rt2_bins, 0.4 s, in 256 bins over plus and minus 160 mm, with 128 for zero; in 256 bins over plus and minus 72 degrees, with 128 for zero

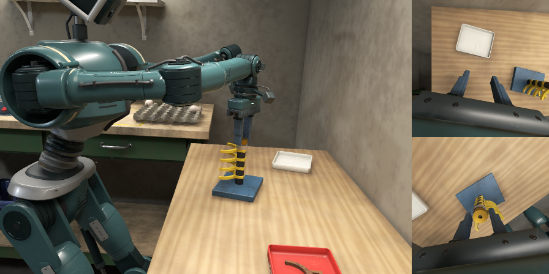R 476 78 158, 0 1 -100, -43 -90 -1, 38. L 487 340 194, 43 -6 -90, -12 -99 0, 48. Base. Camera 539 -948 441, -16 95 -27, 98 17 4

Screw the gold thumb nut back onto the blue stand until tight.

0 128 128 128 128 128 210 166 128 128 128 128 128 128 144 128 128 128
